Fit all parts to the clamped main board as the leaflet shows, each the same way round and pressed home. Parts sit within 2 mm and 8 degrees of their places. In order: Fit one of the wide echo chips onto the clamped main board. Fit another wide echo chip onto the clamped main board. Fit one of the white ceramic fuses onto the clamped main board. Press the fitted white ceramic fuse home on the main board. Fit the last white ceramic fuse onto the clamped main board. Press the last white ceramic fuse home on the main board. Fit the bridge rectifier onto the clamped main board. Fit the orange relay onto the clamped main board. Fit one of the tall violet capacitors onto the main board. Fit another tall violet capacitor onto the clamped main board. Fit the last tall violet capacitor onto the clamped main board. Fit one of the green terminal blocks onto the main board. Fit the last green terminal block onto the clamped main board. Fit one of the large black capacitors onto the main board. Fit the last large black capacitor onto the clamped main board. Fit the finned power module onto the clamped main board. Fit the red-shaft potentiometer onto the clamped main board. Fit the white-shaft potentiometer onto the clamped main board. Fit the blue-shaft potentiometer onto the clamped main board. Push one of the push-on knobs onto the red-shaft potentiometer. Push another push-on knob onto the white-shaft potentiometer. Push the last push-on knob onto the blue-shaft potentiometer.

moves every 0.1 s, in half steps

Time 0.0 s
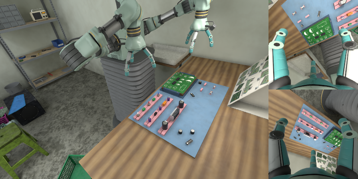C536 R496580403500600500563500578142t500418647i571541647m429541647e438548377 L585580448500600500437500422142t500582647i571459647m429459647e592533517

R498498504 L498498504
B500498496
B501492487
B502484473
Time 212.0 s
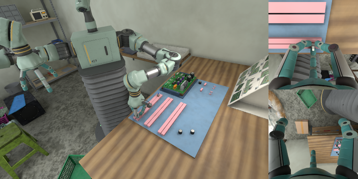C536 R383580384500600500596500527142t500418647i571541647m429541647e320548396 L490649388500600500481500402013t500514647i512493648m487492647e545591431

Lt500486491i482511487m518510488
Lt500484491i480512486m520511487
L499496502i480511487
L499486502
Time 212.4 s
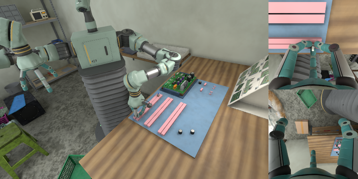C536 R383580384500600500596500527142t500418647i571541647m429541647e320548396 L490649388500600500481500402010t500512646i511494646m488493646e545591431

L500472504
L508448512e510478502
L520428525
L545424555
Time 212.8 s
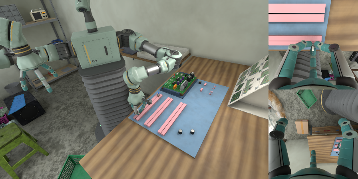C536 R383580384500600500596500527142t500418647i571541647m429541647e320548396 L490643389500600500481500402010t500512646i511494646m488493646e547588432

L570432583
L592454609
L602474621
L606488627
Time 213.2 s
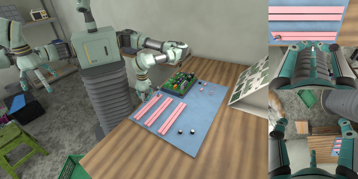C536 R383580384500600500596500527142t500418647i571541647m429541647e320548396 L503634404500600499481499402010t500512646i511494646m488493646e559582446

L605494629
L605496629
L605498629
L605498629
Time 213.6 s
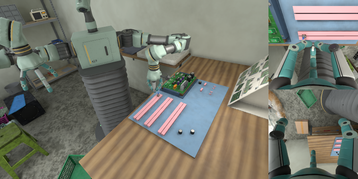C536 R384580384500600500596500527142t500418647i571541647m429541647e320548396 L521634425500600499481499402010t500512646i511494646m488493646e571579474

L605498629
L603498628
L603498628
L601498623t500486493i480510487m519512488
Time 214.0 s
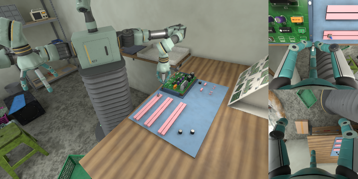C536 R384580384500600500596500527142t500418647i571541647m429541647e320548396 L538634446500600499481499402010t500512646i511494646m488493646e572571507

L595500617
L585504604
L571512590501500498500
L549526561
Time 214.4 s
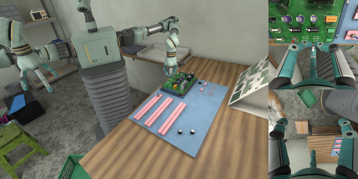C536 R384580384500600500596500527142t500418647i571541647m429541647e320548396 L553635463500600500481500402010t500512646i511494646m487493646e565562531

L527538535
L509538515
L502528505
L499516502
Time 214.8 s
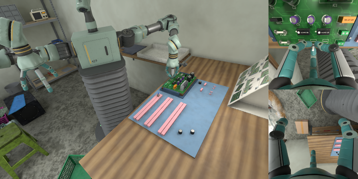C536 R384580384500600500596500527142t500418647i571541647m429541647e320548396 L557641467500600500481500402010t500512646i511494646m487493646e564561534

L497508501
hold
hold
hold
hold
